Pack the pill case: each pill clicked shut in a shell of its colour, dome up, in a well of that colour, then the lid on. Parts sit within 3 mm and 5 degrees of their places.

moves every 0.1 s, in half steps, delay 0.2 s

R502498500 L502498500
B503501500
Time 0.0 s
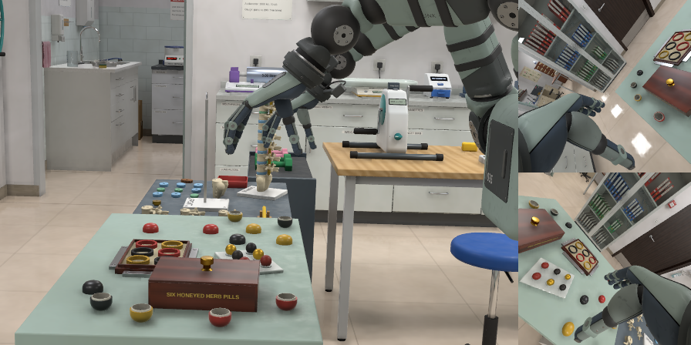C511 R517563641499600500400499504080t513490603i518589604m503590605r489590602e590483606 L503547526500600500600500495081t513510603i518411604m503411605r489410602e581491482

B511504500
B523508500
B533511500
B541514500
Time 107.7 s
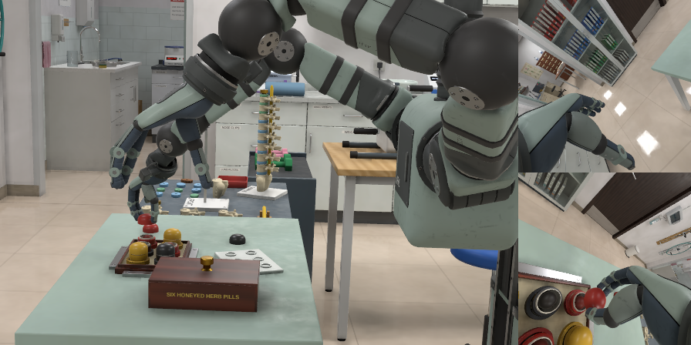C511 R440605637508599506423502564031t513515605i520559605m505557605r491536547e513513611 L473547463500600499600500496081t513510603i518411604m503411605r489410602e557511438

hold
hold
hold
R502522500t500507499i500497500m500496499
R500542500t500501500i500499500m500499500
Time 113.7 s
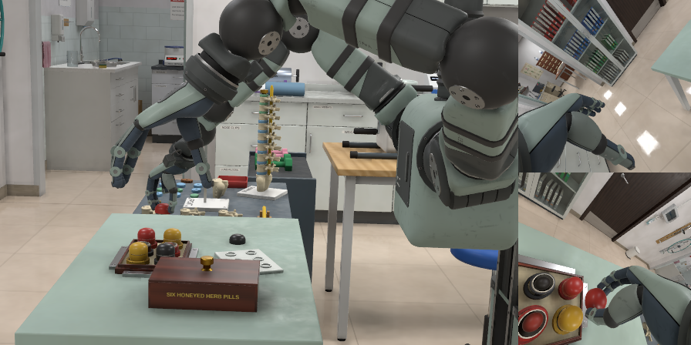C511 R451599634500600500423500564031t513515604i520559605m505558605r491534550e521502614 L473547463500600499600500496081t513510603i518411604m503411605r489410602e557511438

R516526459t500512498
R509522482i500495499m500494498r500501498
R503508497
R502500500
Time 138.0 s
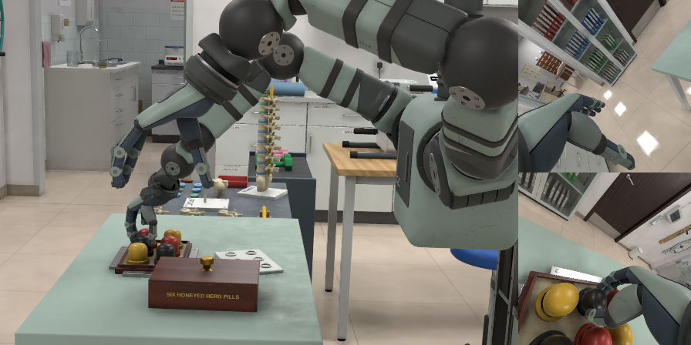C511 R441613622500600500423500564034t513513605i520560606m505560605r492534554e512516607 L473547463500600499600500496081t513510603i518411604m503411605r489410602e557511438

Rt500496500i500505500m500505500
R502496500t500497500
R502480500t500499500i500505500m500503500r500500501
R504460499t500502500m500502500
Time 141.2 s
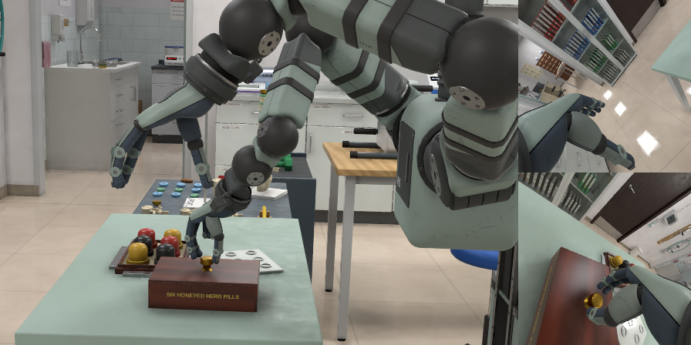C511 R478607571500600500423500564031t513517605i520559606m505561605r492534555e521506586 L473547463500600499600500496081t513510603i518411604m503411605r489410602e557511438

Rt500504500i500493499m500495500
Rt500505500i500493499m500495500
Rt500505500i500493500m500495500
R501500502t500501500i499500500m500495500
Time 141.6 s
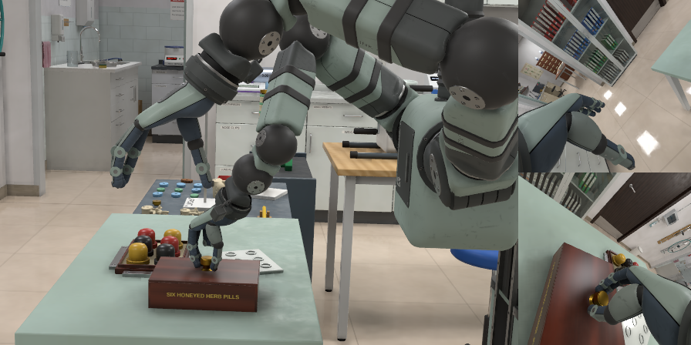C511 R478608571500600500423500564019t513521605i520551605m505555605r492534555e520507586 L473547463500600499600500496081t513510603i518411604m503411605r489410602e557511438

Rm500495500
Rt500500499i499501499m500494499
Rt500503499i500498499m500499499
Rt500508498i500496499m500499498
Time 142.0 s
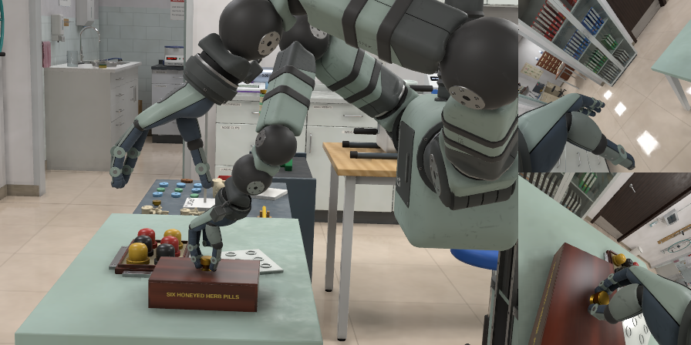C511 R478608571500600500423500564016t513521605i520551605m505549606r492534555e520507586 L473547463500600499600500496081t513510603i518411604m503411605r489410602e557511438

Rt501513497i499494498m500497498r500500498
Rt501514497i499494498m500495498
Rt501511497i499494498r500500497
hold
Rm499494498r500500498
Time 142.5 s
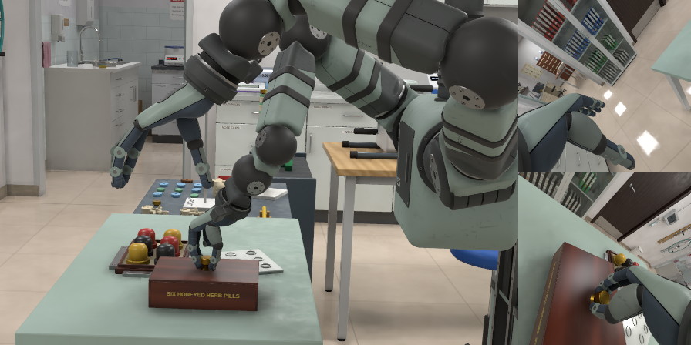C511 R478608571500600500423500564013t513524604i520549605m506550605r492534553e520507586 L473547463500600499600500496081t513510603i518411604m503411605r489410602e557511438

Rr500500498
hold
R501494502r500500498
R501476502t502509498i499495499m500496498r500500498
R501454502500498500500t501507498i499496499
R501440502500484500500t501507499r500501498
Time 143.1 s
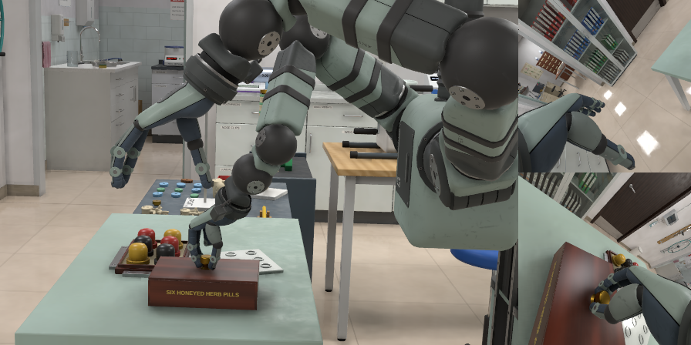C511 R478607571500600500423500564012t513524604i520549605m505550605r492534550e521506586 L473547463500600499600500496081t513510603i518411604m503411605r489410602e557511438

R501434506500470500500
R493436519498464500500t501509498i499494498m500497499e535448552
R484442531498462500500t501510497m500496499r500501499
R475454543498460500500t501511497
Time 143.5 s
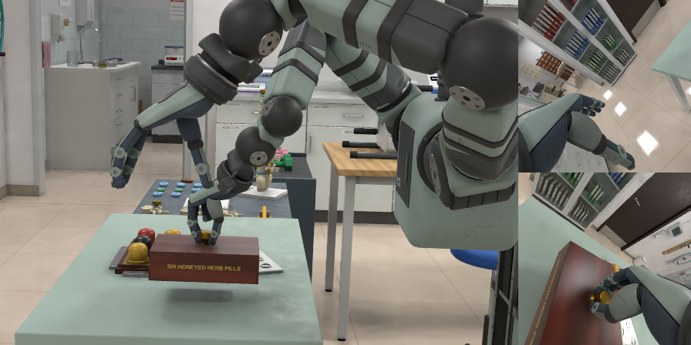C511 R477593573500600500413500549012t513524604i520549605m505549604r492535548e528495595 L473547463500600500600500496081t513510603i518411604m503411605r489410602e557511438

R471466551498462500500r500501499
R468474556500462500500t501510497
R468480556500462500500
R467486558500462500500
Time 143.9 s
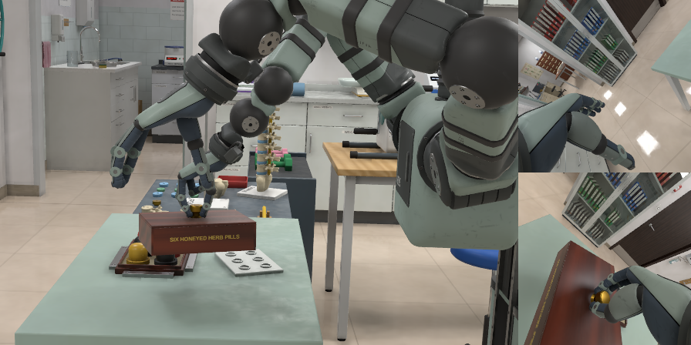C511 R470585583500600500402500521012t513525604i520548605m505550605r492536547e532491613 L473547463500600499600500496081t513510603i518411604m503411605r489410602e557511438

R467490558500462500500
R467494558500462500500
R467498560500462500500
R467500560498462500500
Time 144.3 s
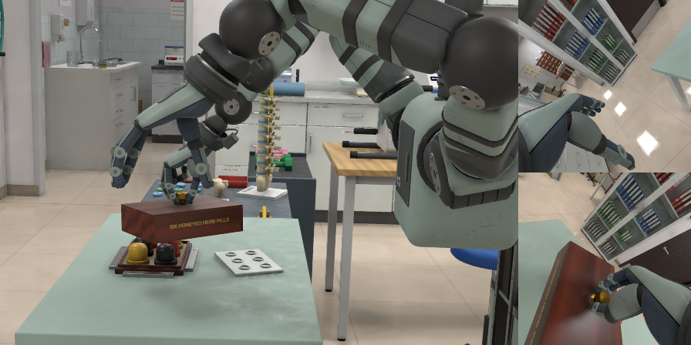C511 R462583596500600500400500492012t513525604i520548605m505550605r492536547e535494631 L473547463500600499600500496081t513510603i518411604m503411605r489410602e557511438

R465500559498460500500
R467504558500462502500
R467508558500462502500
R468516554500462500500
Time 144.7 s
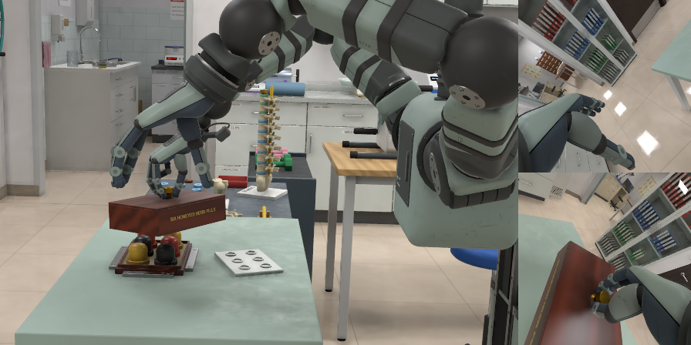C511 R454584609500600500407500464012t513525604i520548605m505550605r492536547e535501643 L473547463500600499600500496081t513510603i518411604m503411605r489410602e557511438

R469524550500462500500
R475534541500462502500
R484540531500462502500
R494534517500464500500
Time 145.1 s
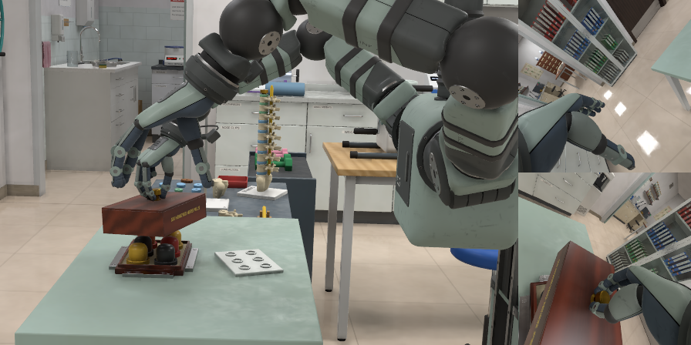C511 R447590620500600500421500439012t513525604i520548605m505550605r492536547e529510647 L473547463500600499600500496081t513510603i518411604m503411605r489410602e557511438

R499524506500466500500
R502510500500478500500
hold
hold
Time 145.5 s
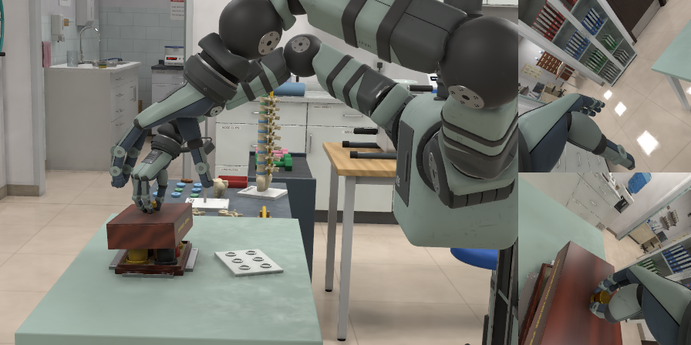C511 R446596623500600500438500422012t513525604i520548605m505550605r492536547e525517646 L473547463500600499600500496081t513510603i518411604m503411605r489410602e557511438

R502498500
hold
R509506498501496504500
R519520496503490513500t500510498i498494498
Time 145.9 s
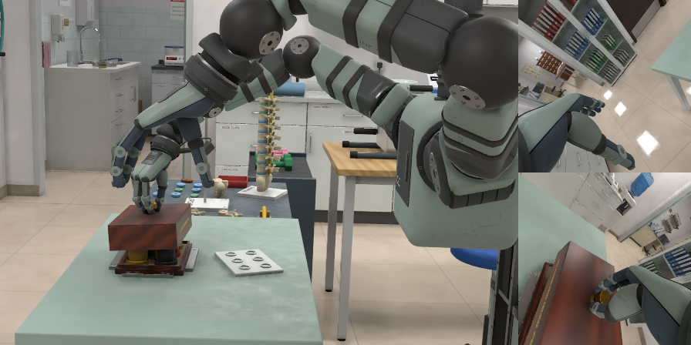C511 R446596623500600500438500422012t513525604i520548605m505550605r492536547e525518646 L473547463500600499600500496081t513510603i518411604m503411605r489410602e557511438

R521526497504490515500
R513524499
R506516501
R501508502
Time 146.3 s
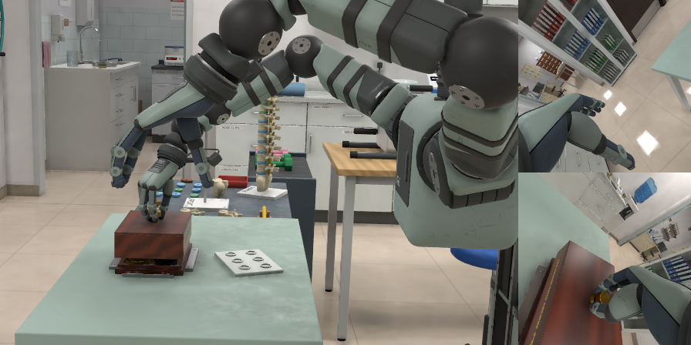C511 R448601622492600502443497418012t513524605i520548605m505550605r492536547e526518648 L473547463500600499600500496081t513510603i518411604m503411605r489410602e557511438

hold
hold
hold
hold
hold
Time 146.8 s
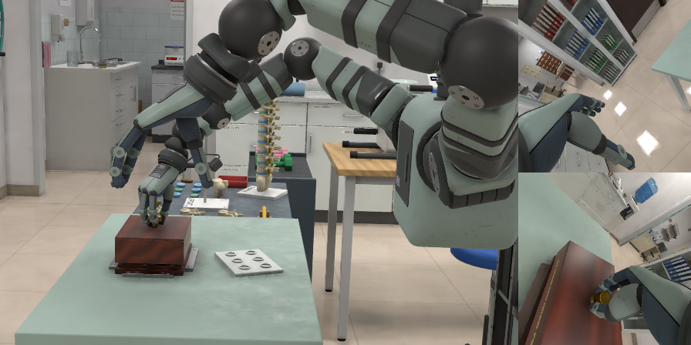C511 R448602622492600502442497418012t513524605i520548605m505550605r492536547e526518648 L473547463500600499600500496081t513510603i518411604m503411605r489410602e557511438

R502498499
hold
R504496499
hold
hold
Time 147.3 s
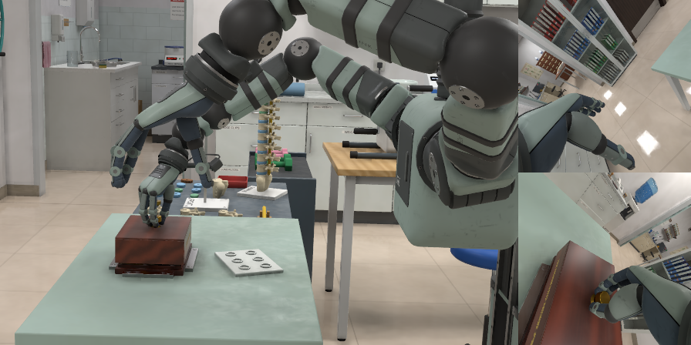C511 R448602622492600502443497418012t513524605i520548605m505550605r492536547e526518648 L473547463500600499600500496081t513510603i518411604m503411605r489410602e557511438

R501498502
R501500504500502502500
hold
hold
R502502500
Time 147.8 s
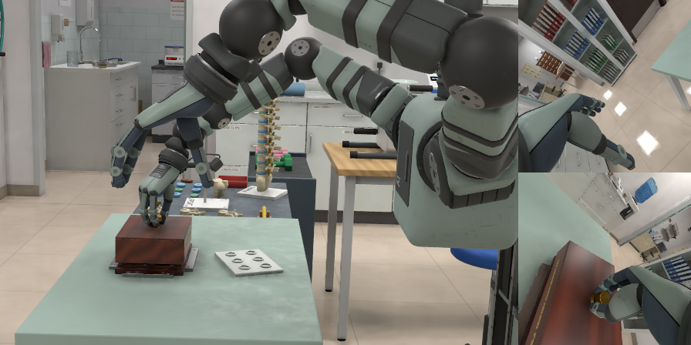C511 R448603623492600502442497419012t513524605i520548605m505550605r492536547e526518649 L473547463500600499600500496081t513510603i518411604m503411605r489410602e557511438

R502508500
R502512500
R504512501
R504510501i499493497m500492496
